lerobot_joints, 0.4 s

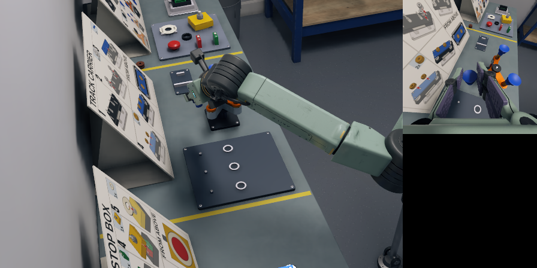R joints -54 95 70 93 56 69 30, 785 -109 153, 18 -74 -65, -95 -29 8, 29. Torso joints 584. Camera 929 915 923, -11 -75 -66, -97 21 -8
{"j1.pos": -53.6, "j2.pos": 94.8, "j3.pos": 69.7, "j4.pos": 92.8, "j5.pos": 55.5, "j6.pos": 68.8, "j7.pos": 30.1, "grip.pos": 24, "t1.pos": 583.8}

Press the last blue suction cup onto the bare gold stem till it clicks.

{"j1.pos": -55.7, "j2.pos": 86.2, "j3.pos": 65.7, "j4.pos": 98.5, "j5.pos": 53.3, "j6.pos": 64.5, "j7.pos": 37.1, "grip.pos": 1, "t1.pos": 583.9}
